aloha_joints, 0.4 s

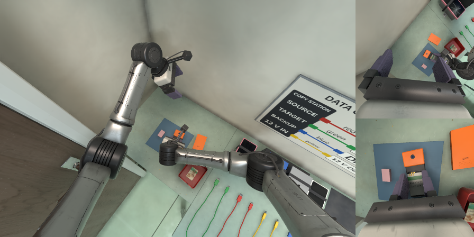R joints 37 12 -86 83 7 -81 -71, 454 -12 42, 50 -17 -85, -45 -89 -9, 33. L joints 48 -5 -25 65 47 -98 117, 610 -34 290, -7 -53 -85, -99 13 0, 94. Torso joints 520. Head -5 66. Camera 219 -5 846, 41 -3 -91, -8 -100 0
[0.837, -0.085, -0.435, 1.138, 0.813, -1.707, 2.039, 1.00, 0.652, 0.204, -1.501, 1.442, 0.122, -1.421, -1.231, 0.35, 0.520, -0.084, 1.152]

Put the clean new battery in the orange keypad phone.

[0.837, -0.084, -0.435, 1.139, 0.813, -1.708, 2.039, 1.00, 0.653, 0.194, -1.513, 1.420, 0.107, -1.432, -1.232, 0.20, 0.520, -0.083, 1.152]
